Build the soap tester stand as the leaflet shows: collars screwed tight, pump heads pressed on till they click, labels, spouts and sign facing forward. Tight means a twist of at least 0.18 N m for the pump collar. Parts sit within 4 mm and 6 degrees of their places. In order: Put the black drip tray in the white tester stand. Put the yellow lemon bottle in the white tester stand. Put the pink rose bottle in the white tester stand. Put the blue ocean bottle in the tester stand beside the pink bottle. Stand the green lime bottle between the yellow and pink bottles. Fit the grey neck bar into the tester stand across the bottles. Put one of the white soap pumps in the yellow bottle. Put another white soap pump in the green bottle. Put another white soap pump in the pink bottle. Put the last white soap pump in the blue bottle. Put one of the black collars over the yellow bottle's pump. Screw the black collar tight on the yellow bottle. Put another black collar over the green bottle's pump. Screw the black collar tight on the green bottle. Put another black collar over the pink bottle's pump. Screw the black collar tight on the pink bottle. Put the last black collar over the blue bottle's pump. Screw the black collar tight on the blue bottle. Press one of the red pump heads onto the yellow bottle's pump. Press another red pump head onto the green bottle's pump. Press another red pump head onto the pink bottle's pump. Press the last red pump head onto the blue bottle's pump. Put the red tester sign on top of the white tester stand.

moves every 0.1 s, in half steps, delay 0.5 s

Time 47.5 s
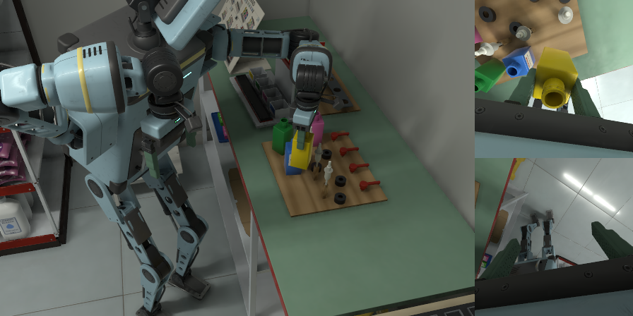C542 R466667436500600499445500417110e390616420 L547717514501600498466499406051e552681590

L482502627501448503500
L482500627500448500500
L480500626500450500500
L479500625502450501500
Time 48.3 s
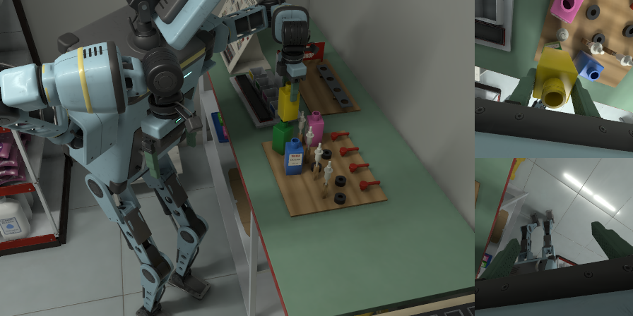C542 R466667436500600500445500417110e390616420 L541714567501600499538498407051e528675642

L477514625500450500500e366488516
L477524625502450501500e379492504
L477532625502450501500e396496496
L477540625502452501500e410502493
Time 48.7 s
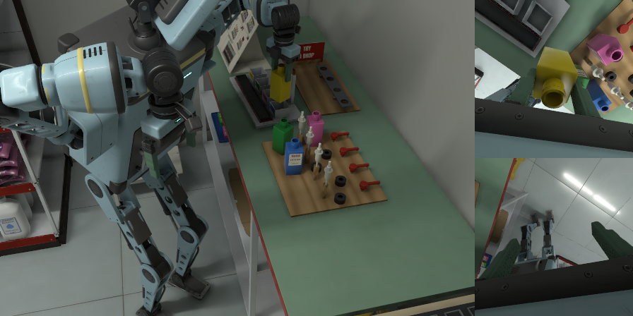C542 R466668436500600500445500417110e390616420 L537714595501600499570499428051e497669661

L474546626502450501500e424506490
L474546626502450501500e439508490
L475544624503452499500e454510490
L477538614503454499500e468510493
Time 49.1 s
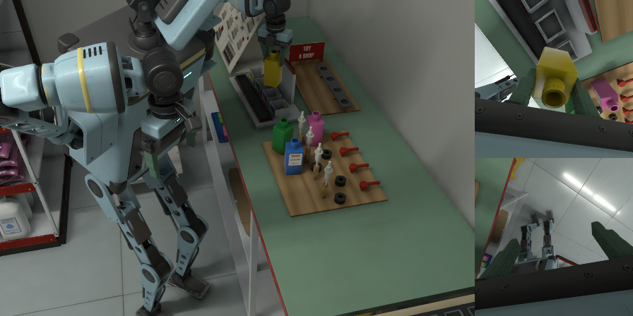C542 R466668436500600500445500417110e391616420 L532717622501600499591499460051e467666665

L478530599502458501500e482508497
L485518574500470500500
L492510546500482500500
L499504519
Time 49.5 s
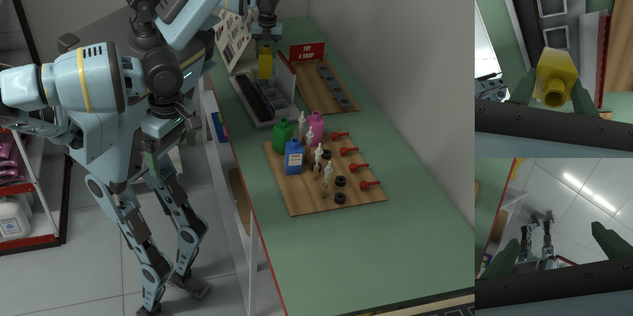C542 R466667436500600499445500417110e390616420 L527727650500600499600500497051e450668663

hold
L501500498503500499500
L500500500
L500500500500500500500
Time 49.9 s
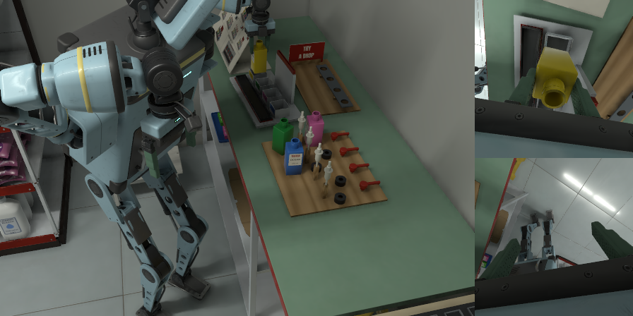C542 R466667436500600499445500417110e390616420 L522733672501600499596500527051e445670662

hold
L501506503
L500514504501500503500
L501528503
